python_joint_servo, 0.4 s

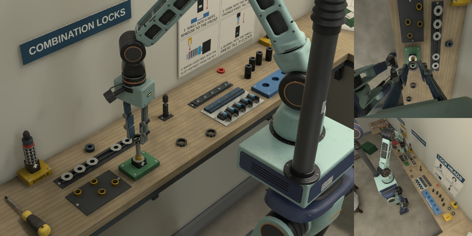R joints -17 26 26 114 -17 44 -49, 375 271 130, 0 -1 -100, 98 20 0, 33. Torso joints 417. Base. Camera -614 1102 1154, 56 -57 -60, -71 -71 0
arm.servo_j([-0.300, 0.460, 0.445, 1.982, -0.288, 0.763, -0.854])
arm.gripper.move(0.033)
torso.move(0.417)
base.move(0.000, 0.000, 0.000)

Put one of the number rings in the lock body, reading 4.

arm.servo_j([-0.338, 0.548, 0.402, 2.002, -0.347, 0.660, -0.805])
arm.gripper.move(0.030)
